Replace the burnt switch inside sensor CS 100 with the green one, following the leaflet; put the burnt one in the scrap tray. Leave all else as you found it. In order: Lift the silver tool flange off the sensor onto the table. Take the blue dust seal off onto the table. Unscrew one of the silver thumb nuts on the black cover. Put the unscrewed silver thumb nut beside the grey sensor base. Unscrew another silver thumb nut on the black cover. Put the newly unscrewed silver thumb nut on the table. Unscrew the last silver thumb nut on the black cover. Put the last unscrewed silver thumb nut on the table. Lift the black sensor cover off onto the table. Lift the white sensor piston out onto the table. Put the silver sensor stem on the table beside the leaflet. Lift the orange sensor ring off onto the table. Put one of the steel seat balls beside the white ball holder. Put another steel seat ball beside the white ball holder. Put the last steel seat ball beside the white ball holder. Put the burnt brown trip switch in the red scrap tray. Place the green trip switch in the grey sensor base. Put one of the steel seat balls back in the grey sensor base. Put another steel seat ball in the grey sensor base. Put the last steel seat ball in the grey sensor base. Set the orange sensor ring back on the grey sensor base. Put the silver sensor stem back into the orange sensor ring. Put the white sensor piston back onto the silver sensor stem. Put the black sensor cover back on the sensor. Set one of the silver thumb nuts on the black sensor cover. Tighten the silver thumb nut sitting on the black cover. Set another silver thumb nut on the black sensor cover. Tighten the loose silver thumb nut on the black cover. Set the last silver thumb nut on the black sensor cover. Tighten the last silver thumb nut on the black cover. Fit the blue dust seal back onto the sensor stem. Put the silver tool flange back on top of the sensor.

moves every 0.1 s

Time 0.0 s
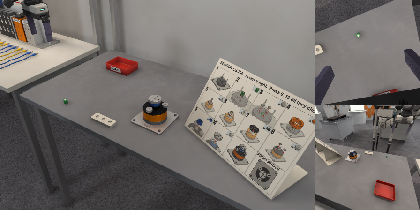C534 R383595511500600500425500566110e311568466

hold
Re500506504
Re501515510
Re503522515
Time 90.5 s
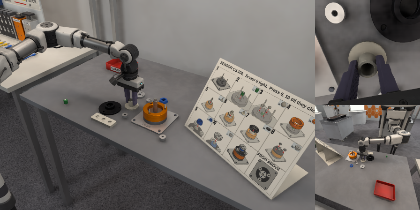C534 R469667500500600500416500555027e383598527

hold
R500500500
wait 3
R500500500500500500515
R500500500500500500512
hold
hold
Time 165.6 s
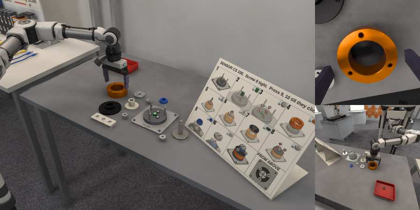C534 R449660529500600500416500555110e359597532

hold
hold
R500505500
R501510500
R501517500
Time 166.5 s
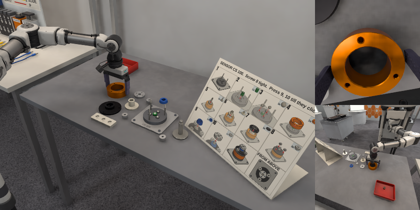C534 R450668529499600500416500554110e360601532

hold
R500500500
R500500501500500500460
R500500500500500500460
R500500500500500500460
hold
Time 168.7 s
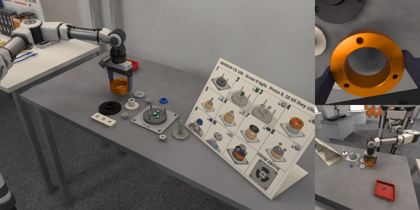C534 R455660523499600500416500554099e367596531

R534477461e536487490
R535479460e538489488
R535482460e541491485
R535483459e540491483
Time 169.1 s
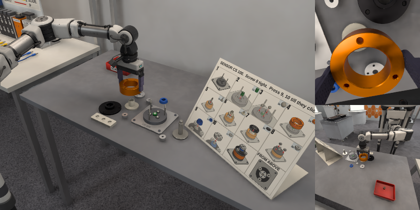C534 R470650506499600500416499554099e382592526

R536485459e541492480
R536487458e541494478
R536490458e540498476
R535492459e539498474
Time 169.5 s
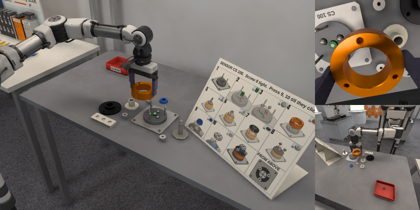C534 R483646491499600500416499554099e399589517

R531498465e534500475
R525503472e525503480
R515508484e515505488
R506508493e505504496
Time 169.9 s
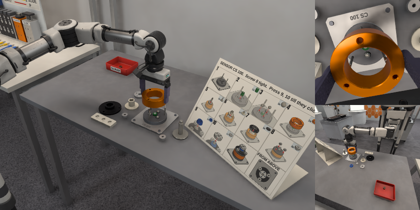C534 R495646478499600500416499554099e411590509

Re501503500
hold
R500499500
hold
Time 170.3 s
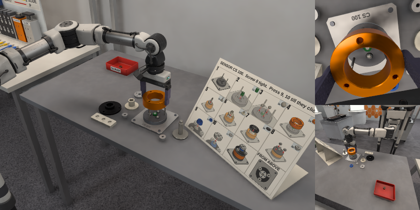C534 R495648477499600500416500554099e411591509

hold
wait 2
R499499500
R499500500500501499500
R499502500
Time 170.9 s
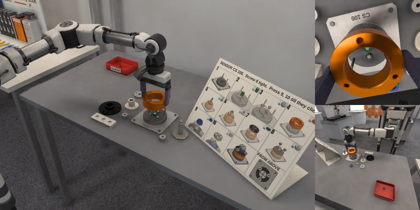C534 R495648477499600500416500554099e411592509

R500504500
R500504500
hold
hold
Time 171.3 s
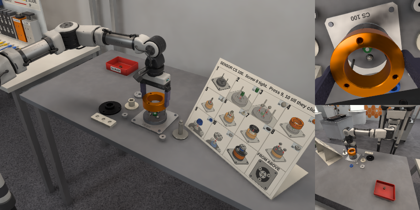C534 R495650477500600500416500555099e411593510

hold
hold
R500504500
R500510500
R499519500e501508501
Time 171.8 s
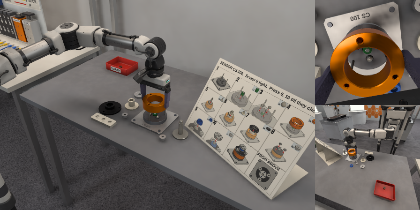C534 R495652477500600500416500555099e411594510

R500523500e500508501
R500523500
R500518500
R500510500
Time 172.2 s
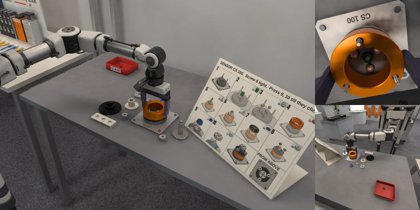C534 R495661477500600500416500555099e411598510

R500505500
hold
hold
R499501500500500500514
hold
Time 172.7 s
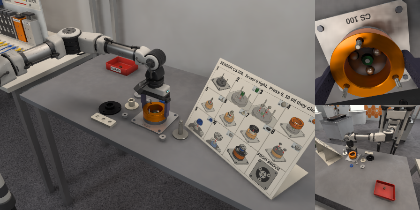C534 R495662477500600500416500555099e411598510

hold
R500501500
hold
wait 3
R500494500
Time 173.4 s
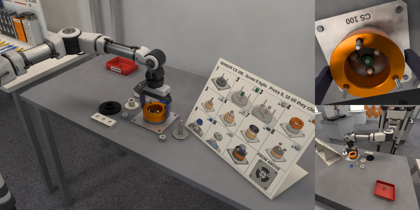C534 R495663477500600500416500555110e411599510

R500486500
R501475499
R503468496500500500460e503483495
R513469485500500500460e513483485
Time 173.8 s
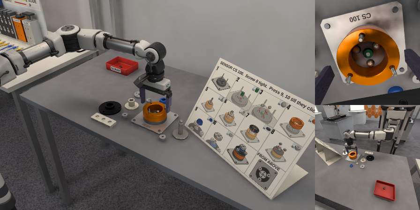C534 R496654477500600500416500555110e411595509

R524476475500500500460e524488474
R532485467e530495466
R534491465e533499461
R534496464500500500460e531502458
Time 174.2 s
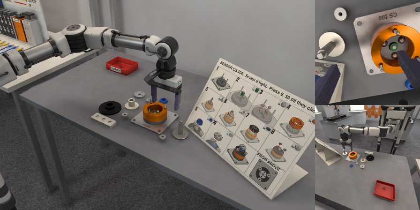C534 R507647465500600500416500554083e422592497

R533499465500500500460e528502456
R529504471500500499461
R522509477
R513511488
